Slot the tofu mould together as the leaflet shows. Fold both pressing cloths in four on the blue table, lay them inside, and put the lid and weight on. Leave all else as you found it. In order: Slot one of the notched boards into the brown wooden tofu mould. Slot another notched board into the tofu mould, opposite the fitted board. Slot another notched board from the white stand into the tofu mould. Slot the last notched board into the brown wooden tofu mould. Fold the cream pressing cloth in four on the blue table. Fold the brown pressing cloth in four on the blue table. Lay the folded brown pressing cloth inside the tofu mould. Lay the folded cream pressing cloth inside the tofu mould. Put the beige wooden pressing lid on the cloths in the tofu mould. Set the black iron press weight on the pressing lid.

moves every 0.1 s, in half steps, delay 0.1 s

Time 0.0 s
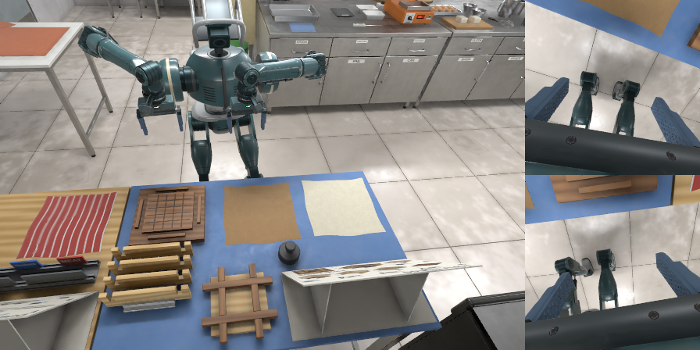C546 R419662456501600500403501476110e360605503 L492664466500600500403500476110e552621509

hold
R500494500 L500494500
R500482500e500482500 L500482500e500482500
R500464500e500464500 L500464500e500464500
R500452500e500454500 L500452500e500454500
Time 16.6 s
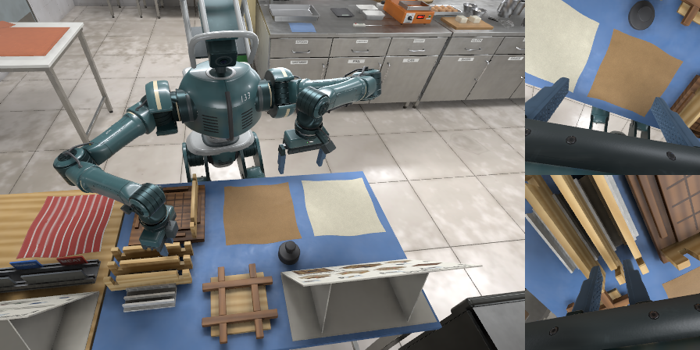C546 R440685352501600501510499600029e377644392 L533647400500600500405500469110e583608454

R485522439500468500500
R491516460500478500500
R497508482
hold
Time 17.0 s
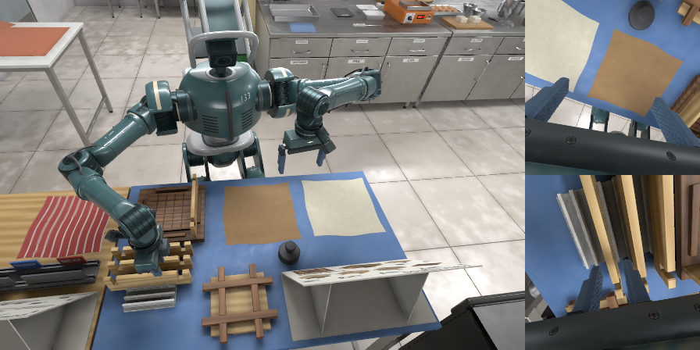C546 R437689341501600501488499599029e381644390 L533647400500600500405500469110e583608454

hold
hold
R501514498
R501528498499500502500
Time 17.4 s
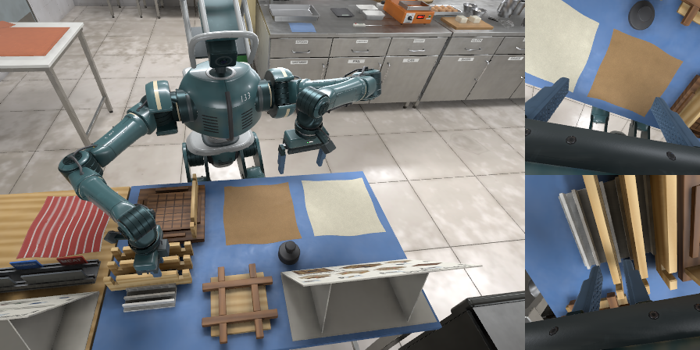C546 R437689341501600500488500599029e381645390 L533647400500600500405500469110e583608454

R501542498
R503546500
R500548500
R500542500
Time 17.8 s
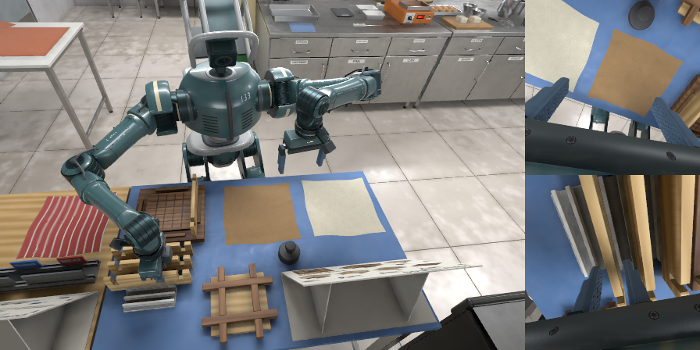C546 R437698340500600500488500599029e381648390 L533647400500600500405500469110e583608454

R500532500
R500520500500500500471
R500510500
hold
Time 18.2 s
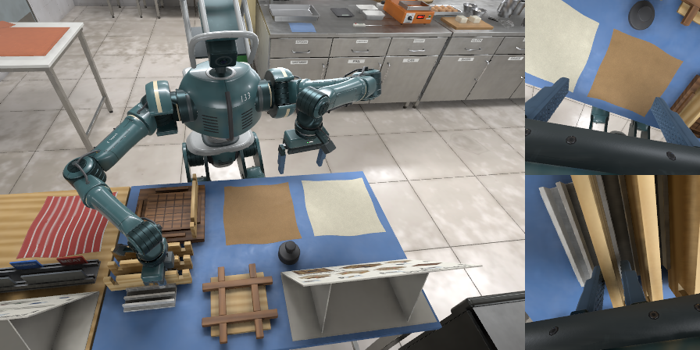C546 R437704341500600500488500599018e381650390 L533647400500600500405500469110e583608454

hold
R500496500
R500484500
R500466500
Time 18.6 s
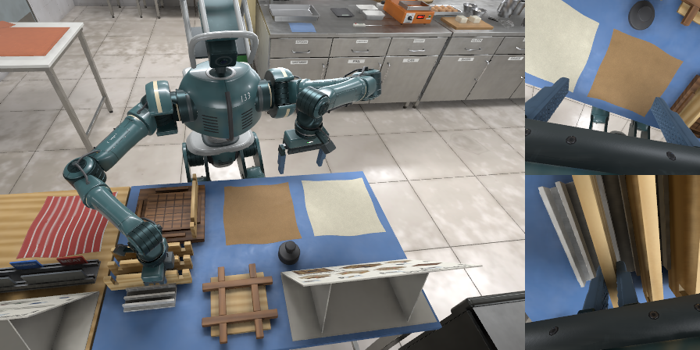C546 R437704341500600500488500599012e381651390 L533647400500600500405500469110e583608454

R500442500
R499420502
R497410507500506500500
R492416517500514500500
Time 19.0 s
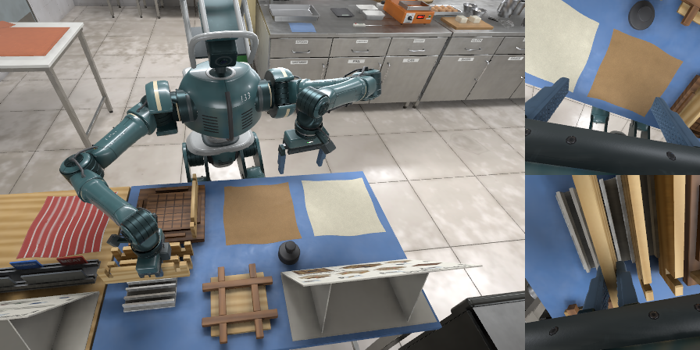C546 R437690341500600500488500599012e381646390 L533647400500600500405500469110e583608454

R479444532500532500500
R470472547500548500500
R462494560500560500500
R459502564500566500500
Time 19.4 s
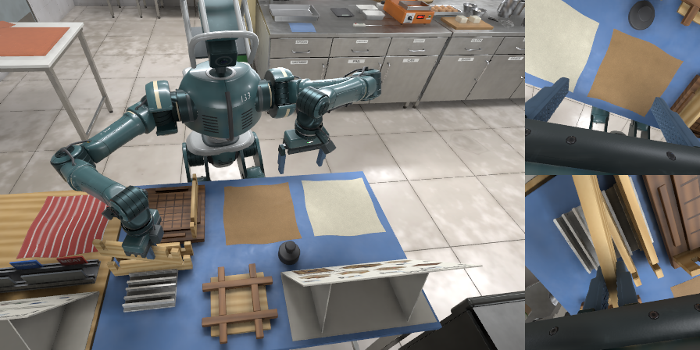C546 R432680349500600499515500599012e376642393 L533647400500600500405500469110e583608454

R460504566500568500500
R460502566500568500500
R459504567503566500500
R459504567503566500500
